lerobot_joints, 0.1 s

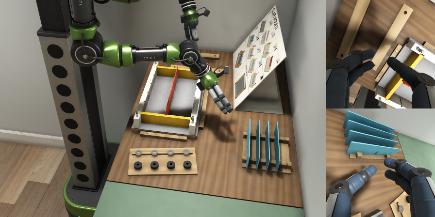R joints -13 -10 101 -5 -55 86, 539 -224 984, 62 -57 -54, -16 -76 63, 13, tips 0 -16 146, 12 14 146, -12 14 146. L joints 0 -22 125 31 -80 113, 370 177 1009, 11 10 -99, 42 -91 -4, 22, tips 0 20 145, 12 -19 146, -12 -19 146. Torso joints 816. Base. Camera 496 -1257 1833, -14 75 -64, 98 17 0
{"right_j1.pos": -12.8, "right_j2.pos": -9.8, "right_j3.pos": 100.5, "right_j4.pos": -5.3, "right_j5.pos": -55.5, "right_j6.pos": 85.8, "right_grip.pos": 10, "right_thumb_x.pos": 0.0, "right_thumb_y.pos": -15.8, "right_thumb_z.pos": 145.5, "right_index_x.pos": 11.5, "right_index_y.pos": 14.3, "right_index_z.pos": 146.3, "right_middle_x.pos": -11.5, "right_middle_y.pos": 14.0, "right_middle_z.pos": 146.2, "left_j1.pos": -0.3, "left_j2.pos": -22.3, "left_j3.pos": 124.8, "left_j4.pos": 31.0, "left_j5.pos": -79.6, "left_j6.pos": 112.7, "left_grip.pos": 17, "left_thumb_x.pos": 0.0, "left_thumb_y.pos": 19.9, "left_thumb_z.pos": 144.9, "left_index_x.pos": 11.5, "left_index_y.pos": -18.9, "left_index_z.pos": 146.4, "left_middle_x.pos": -11.5, "left_middle_y.pos": -18.8, "left_middle_z.pos": 146.4, "t1.pos": 815.8, "forward.pos": 0.0, "left.pos": 0.0, "turn_left.pos": 0.0}

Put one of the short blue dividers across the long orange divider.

{"right_j1.pos": -7.2, "right_j2.pos": -3.0, "right_j3.pos": 96.8, "right_j4.pos": -1.8, "right_j5.pos": -56.6, "right_j6.pos": 105.7, "right_grip.pos": 10, "right_thumb_x.pos": 0.0, "right_thumb_y.pos": -15.4, "right_thumb_z.pos": 145.0, "right_index_x.pos": 11.5, "right_index_y.pos": 13.6, "right_index_z.pos": 146.2, "right_middle_x.pos": -11.5, "right_middle_y.pos": 13.5, "right_middle_z.pos": 146.1, "left_j1.pos": -0.4, "left_j2.pos": -22.3, "left_j3.pos": 124.8, "left_j4.pos": 31.0, "left_j5.pos": -79.6, "left_j6.pos": 112.8, "left_grip.pos": 17, "left_thumb_x.pos": 0.0, "left_thumb_y.pos": 19.6, "left_thumb_z.pos": 145.0, "left_index_x.pos": 11.5, "left_index_y.pos": -19.2, "left_index_z.pos": 146.5, "left_middle_x.pos": -11.5, "left_middle_y.pos": -19.1, "left_middle_z.pos": 146.5, "t1.pos": 815.8, "forward.pos": 0.0, "left.pos": 0.0, "turn_left.pos": 0.0}
